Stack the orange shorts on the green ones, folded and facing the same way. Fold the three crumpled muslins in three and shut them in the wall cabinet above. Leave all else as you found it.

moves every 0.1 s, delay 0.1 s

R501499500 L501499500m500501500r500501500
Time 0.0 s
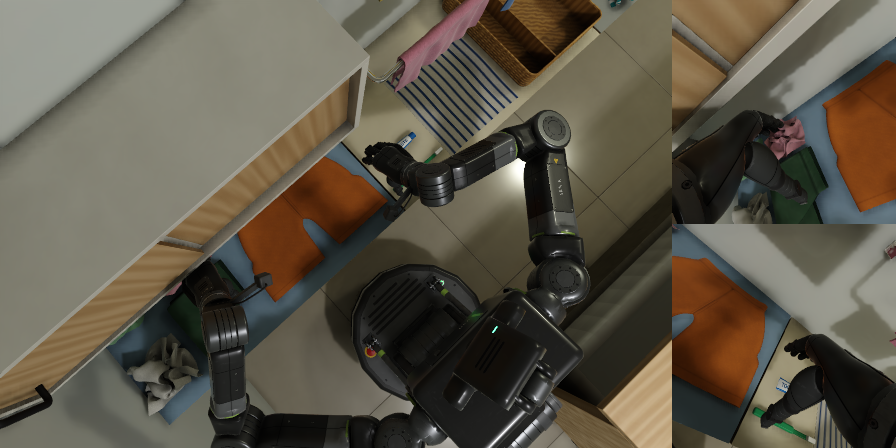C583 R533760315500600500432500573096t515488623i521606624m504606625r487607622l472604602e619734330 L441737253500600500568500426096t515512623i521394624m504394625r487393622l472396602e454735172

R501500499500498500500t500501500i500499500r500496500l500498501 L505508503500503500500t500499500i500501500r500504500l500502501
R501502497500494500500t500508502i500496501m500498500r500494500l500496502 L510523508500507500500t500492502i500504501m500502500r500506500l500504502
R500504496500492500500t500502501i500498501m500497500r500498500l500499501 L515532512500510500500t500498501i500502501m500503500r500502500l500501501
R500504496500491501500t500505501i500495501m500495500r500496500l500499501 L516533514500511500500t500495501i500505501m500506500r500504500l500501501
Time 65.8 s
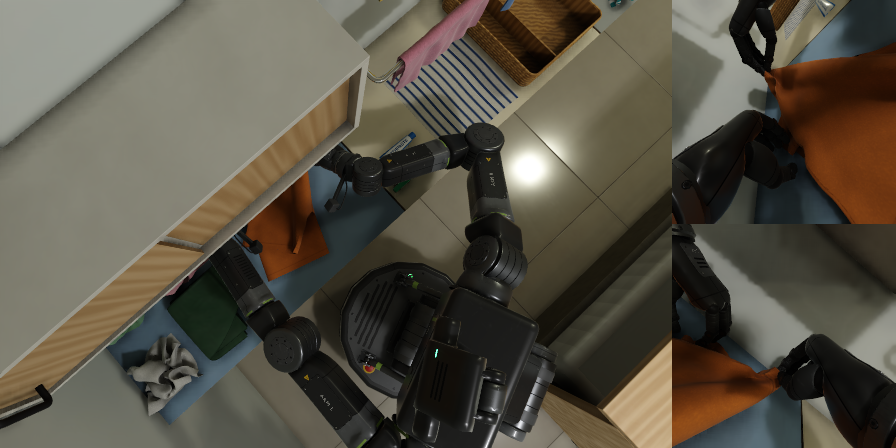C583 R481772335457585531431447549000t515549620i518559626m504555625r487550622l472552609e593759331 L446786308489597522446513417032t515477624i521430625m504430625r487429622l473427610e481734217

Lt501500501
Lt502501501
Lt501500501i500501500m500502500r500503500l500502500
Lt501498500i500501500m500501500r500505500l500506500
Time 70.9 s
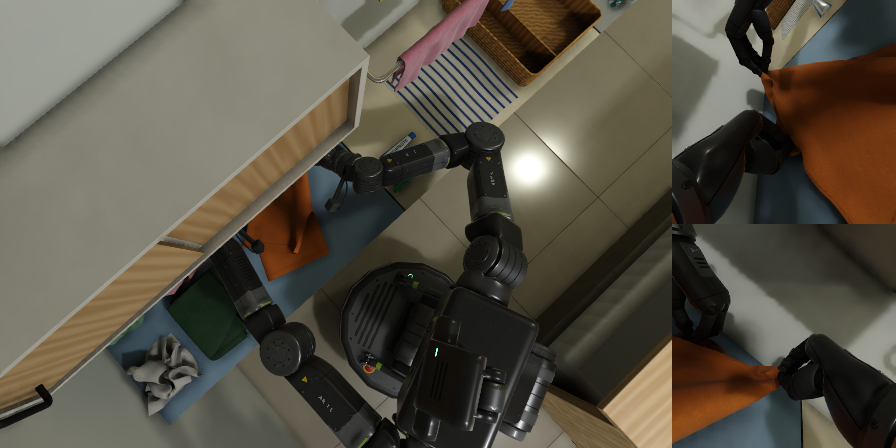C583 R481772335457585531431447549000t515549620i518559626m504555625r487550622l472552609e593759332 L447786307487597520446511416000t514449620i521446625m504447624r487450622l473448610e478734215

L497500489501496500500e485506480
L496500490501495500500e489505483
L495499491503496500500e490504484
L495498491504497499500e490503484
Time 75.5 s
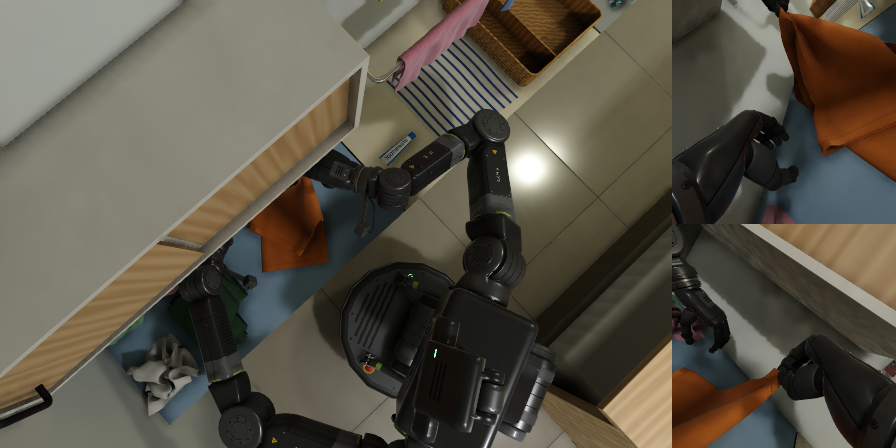C583 R486744313445581522425441530000t515549620i518559626m504555625r487550622l472552609e592749336 L437774288489595530472526407042t515481624i521425625m504424625r487424622l472422610e458735179

R498491492501492507500 L492492486504503498500t500502500m500499500l500498500
R498489490501490508500 L489491483505503498500
R498490489501490508500 L491493485505504498500t500502500i500498500m500498500r500499500
R497490490502491509500 L490493485505504498500
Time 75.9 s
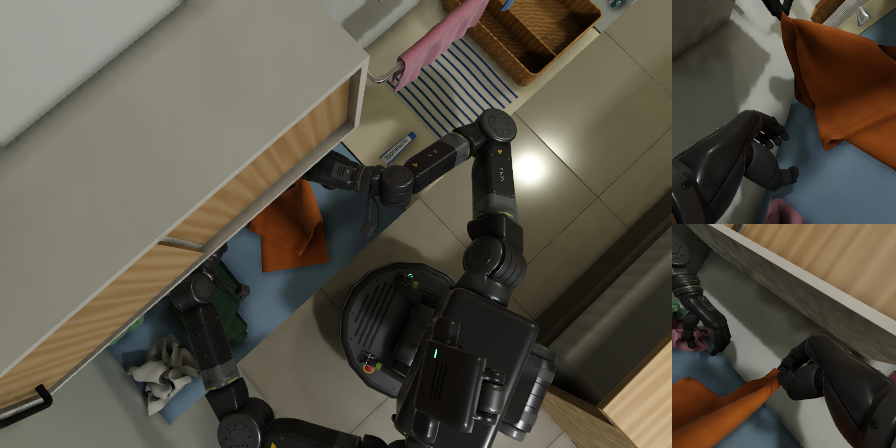C583 R485741311439577518427436524000t515549620i518559626m504555625r487550622l472552609e596748336 L435772285492594533470530409044t515482624i521424625m504424625r487423622l472421610e457736175

R496491490502491509500 L491493486505504498500t500502500r500498500l500499500
R496491489502490508500 L492493486505503498500m500499500
R497492488501490508500 L492493485505503498500i500499500m500499500r500498500l500498500
R497492488501491508500 L492494485504504498500
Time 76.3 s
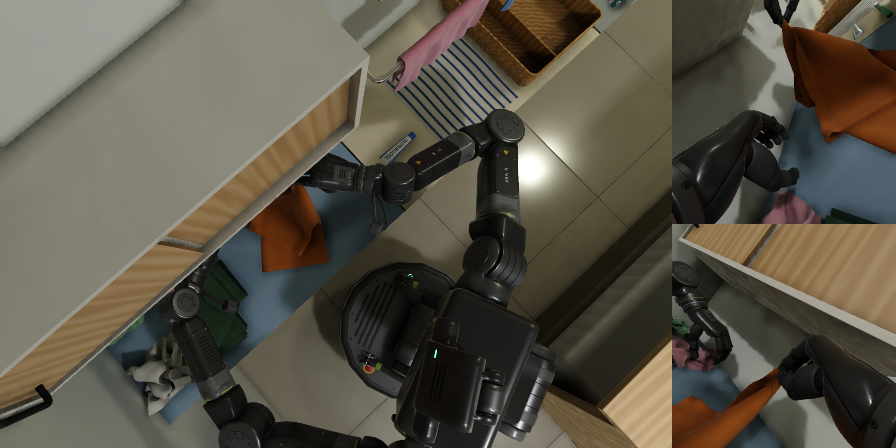C583 R483737306427568510433426511000t515549620i518559626m504554625r487550622l472552609e600747335 L430769278497591541466538414047t515485624i521422625m504422625r487422622l472420610e457739171

R496492489501491508500 L492494487504504498500t501501500i500498500m500499500
R495492489501490508500 L492494488504504497500
R495493488500490508500 L493496487504504497500t500501500m500499500r500499500l500499500
R495493488499490508500 L493496487505504497500
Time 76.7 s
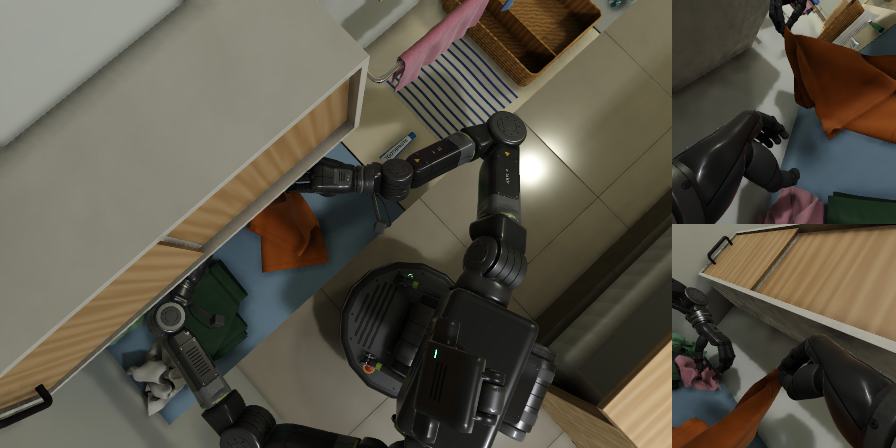C583 R481734301419559500441419501000t516549620i518559626m504554625r487550622l472552609e601749334 L427766273502588547462544419050t515485624i522421625m504421625r487421622l472419610e458741169

R495493488499490508500 L493496487505503497500t500501500m500499500r500499500
R494493487499490507500 L494495488504503497500
R494494487498490507500 L494495489504504497500t500501500i499499500m500499500r500499500l500499500
R494494486498490507500 L494496489504504497500
